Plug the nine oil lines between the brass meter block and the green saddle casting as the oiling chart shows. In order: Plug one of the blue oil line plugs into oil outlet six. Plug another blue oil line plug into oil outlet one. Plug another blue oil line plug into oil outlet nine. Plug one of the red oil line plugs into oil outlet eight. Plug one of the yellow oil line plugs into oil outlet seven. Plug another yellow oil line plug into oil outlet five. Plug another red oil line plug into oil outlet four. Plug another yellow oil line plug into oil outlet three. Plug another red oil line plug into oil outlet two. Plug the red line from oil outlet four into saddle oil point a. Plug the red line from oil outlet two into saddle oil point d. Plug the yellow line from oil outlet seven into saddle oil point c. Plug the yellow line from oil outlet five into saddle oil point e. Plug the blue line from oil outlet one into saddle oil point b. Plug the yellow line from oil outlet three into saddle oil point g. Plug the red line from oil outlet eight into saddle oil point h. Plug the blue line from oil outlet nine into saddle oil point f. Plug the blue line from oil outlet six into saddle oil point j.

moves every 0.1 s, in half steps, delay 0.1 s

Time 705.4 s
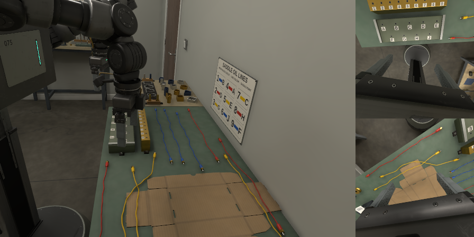C526 R472587393500600500508500600110e420503361 L426587489500600500492500400110e437503548

hold
R500494500 L500494500
R500482500e500484500 L500482500e500482500
R500468500e500466500 L500468500e500466500
R500454500e500456500 L499456502e499456502
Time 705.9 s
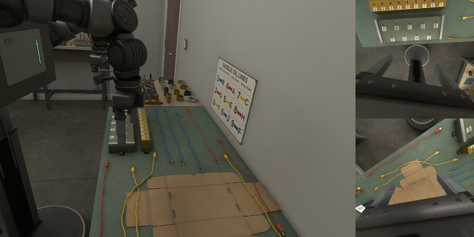C526 R472584393500600500508500600110e420501361 L426584489500600500492500400110e437501548

R497448500e499454502 L497448500e498454503
R499452502e497454500 L498450499e497454500
R500460500e500460500 L500460500e500460500
R500460500e500460500 L500462500e500462500
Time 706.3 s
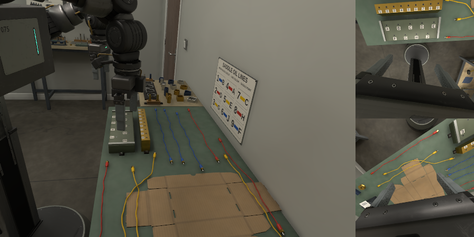C526 R472573393500600500508500600110e420491362 L425573489500600500492500400110e437491548

R500464500e500464500 L500464500e500464500
R500464500e500464500 L500464500e500464500
R500468500e501466498 L500468500e503466500
R498476499e502470497 L500476500e507472498
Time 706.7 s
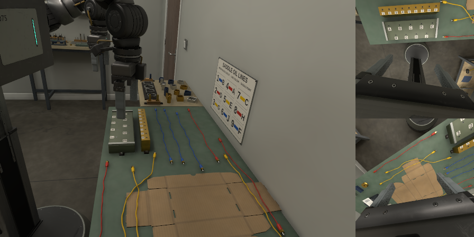C526 R472565393500600500508500600110e420483362 L426565489500600500492500400110e437483548

hold
R500500500
hold
hold
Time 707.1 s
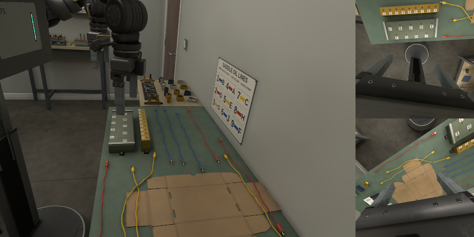C526 R472563393500600500508500600110e420479361 L426563489500600500492500400110e437479547

L499498502
B502500500
R500498500 B511500500
B525500501
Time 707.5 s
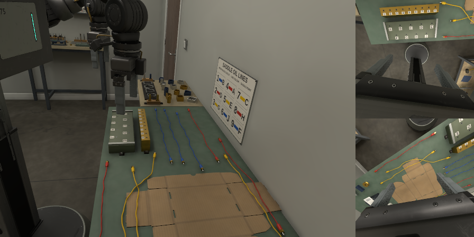C526 R472563393500600500508500600110e420479361 L426563489500600500492500400110e438479548

B539500501
B547500502
B550500502
B545500502
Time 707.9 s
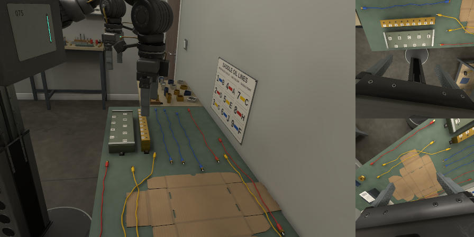C526 R490563392500600500508500600110e436479360 L444563488500600500492500400110e453479547

B536500501
B521500501
hold
hold
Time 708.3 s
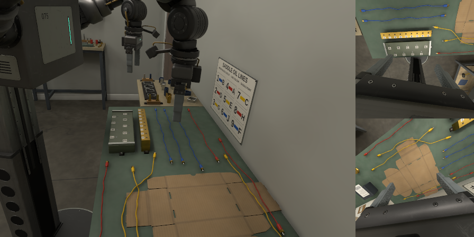C526 R506564392499600500508500600110e452479359 L459564487499600500493500400110e468479546

hold
hold
hold
hold
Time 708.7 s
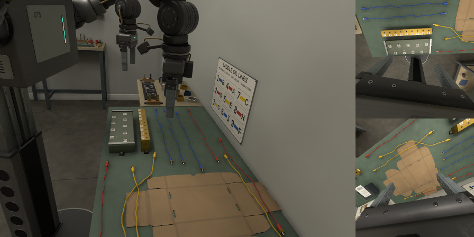C526 R501562392501600500508500600110e452479359 L455563487501600500492500400110e468479546

hold
hold
hold
hold
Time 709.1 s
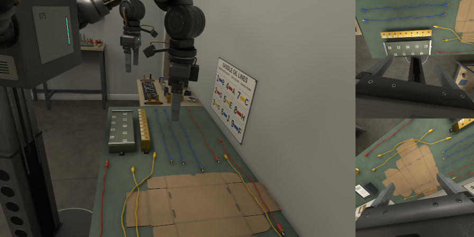C526 R504564392500600500508500600110e452479359 L457563487500600500492500400110e468479546

R481508492505482497489 L502502507498478499497e490484510
R466522481512462494472 L513508515497454500492e480474520
R449528471516446490500 L514508518494438501500e483486532
R436528465517438485464 L511506519494428501495e490504538
